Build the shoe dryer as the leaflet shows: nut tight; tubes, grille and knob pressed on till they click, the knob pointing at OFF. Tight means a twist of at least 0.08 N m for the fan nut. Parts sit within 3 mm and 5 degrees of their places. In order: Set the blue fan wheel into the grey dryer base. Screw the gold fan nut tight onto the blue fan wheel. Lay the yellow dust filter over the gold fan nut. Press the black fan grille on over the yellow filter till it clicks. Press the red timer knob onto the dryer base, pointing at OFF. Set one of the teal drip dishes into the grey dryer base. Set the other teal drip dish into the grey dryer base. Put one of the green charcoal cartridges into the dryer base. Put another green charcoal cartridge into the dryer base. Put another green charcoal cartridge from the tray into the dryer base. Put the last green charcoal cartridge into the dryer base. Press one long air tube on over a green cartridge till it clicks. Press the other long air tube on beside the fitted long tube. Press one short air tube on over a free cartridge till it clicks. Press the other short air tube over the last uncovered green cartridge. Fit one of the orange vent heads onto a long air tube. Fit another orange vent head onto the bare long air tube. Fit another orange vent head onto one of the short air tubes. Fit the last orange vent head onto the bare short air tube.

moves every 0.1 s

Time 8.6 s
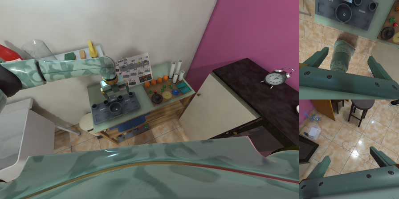C558 R606726186539584462458479412110e572609205 L456632339500600500589500546110e401554295 E495558

B525483478
B527481476
B530479474
B532477472
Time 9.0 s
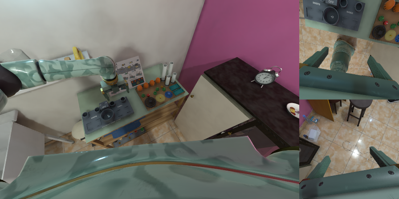C558 R606726186539584462458479412110e572609205 L456632339500600500589500546110e400554294 E495558

B533476470
B534475469
B536474468
B537473467
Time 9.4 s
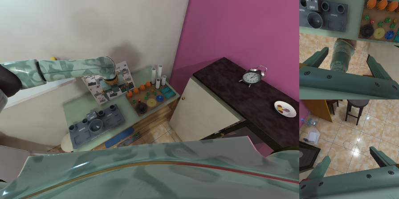C558 R606726186539584462458479412110e572609205 L456632339500600500589500546110e400554294 E495558

B537473467
B537473467
B538473467
B537474467
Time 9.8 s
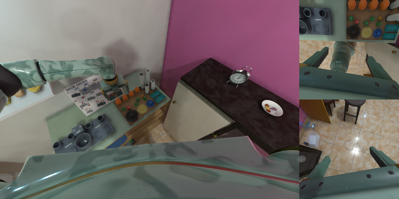C558 R606726186539584462458479412110e572609205 L456632339500600500589500546110e400554294 E495558

B536475468
B535475469
B534476470
B532477471
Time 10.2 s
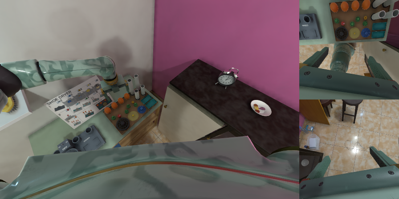C558 R606726186539584462458479412110e572609205 L456632339500600500589500546110e400554294 E495558

B530479473
B527480476
B525482478
B522484480
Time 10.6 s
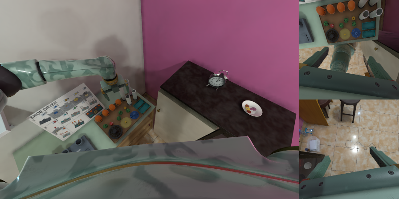C558 R606726186539584462458479412110e572609205 L456632339500600500589500546110e401554295 E495558

B519487483
B516489486
B513491489
B510493492
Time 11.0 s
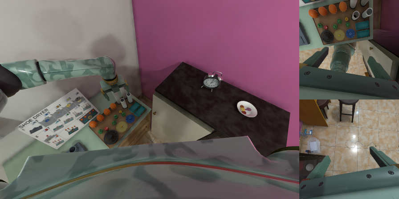C558 R606726186539584462458479412110e572609205 L456632339500600500589500546110e401554296 E495558

B506496495
hold
hold
hold
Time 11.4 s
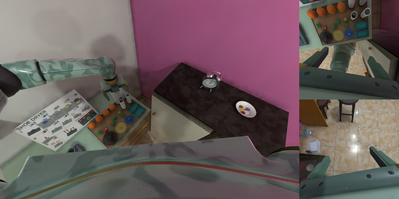C558 R606726186539584462458479412110e573609206 L456632339500600500589500546110e402554297 E495558

R500501500 L500500499
R500503500e497504500 L501503501e500504500
R500507501e494508499 L501508501e500509500
R500512500e493513499 L500512500e500514500
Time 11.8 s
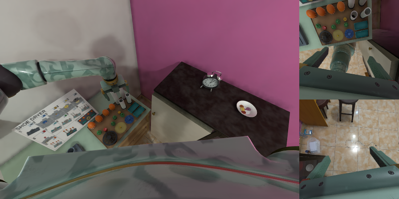C558 R606727186538584462458479412110e571609206 L456632339500600500589500546110e402554297 E495558

R500516500e494517500 L499515499e499517500
R499519499e494521500 L499519499e499521500
R500523500e495524504 L500522500e500523500
R500526500e497527510 L501526500e501526500
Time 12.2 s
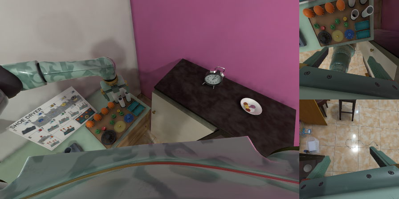C558 R606727186539584462458479412110e569609207 L456632339500600500589500546110e402554297 E495558

R500526500e499527512 L501526501e501526500
R500523500e498524506 L500523500e500524500
R500522499e498523504 L500522500e499522500
R500522500e499523503 L500522499e499522500
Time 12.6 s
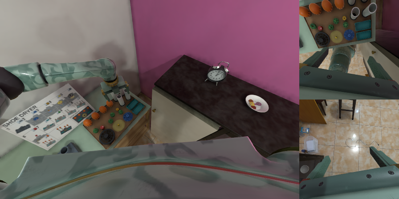C558 R606728185539584462458479412110e569610210 L456634339500600500589500546110e402555296 E495558

R500522500e499523503 L500522500e500523501
R500520500e497521500 L500520500e499522501
R499519499e497520499 L500519500e499521501
R499519499e497520499 L499519500e499520501
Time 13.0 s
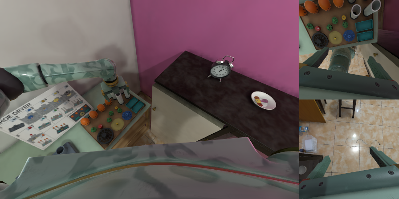C558 R606728184539584462458479412110e568610210 L456633338500600500589500546110e402556296 E495558

R500521499e499522503 L499521500e499522501
R500521500e499522503 L500522499e499522501
R501520500e499521502 L500521499e499521501
R500520500e499521501 L500520500e499521502
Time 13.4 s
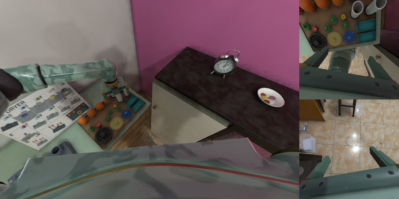C558 R606728183539584462458479412110e567611210 L456634337500600500589500546110e401556295 E495558

R500520500e498521501 L500520500e499521502
R500522500e500522505 L500521500e499522502
R500522500e500522504 L500521500e499522502
R500522500e500523504 L500522500e499523502
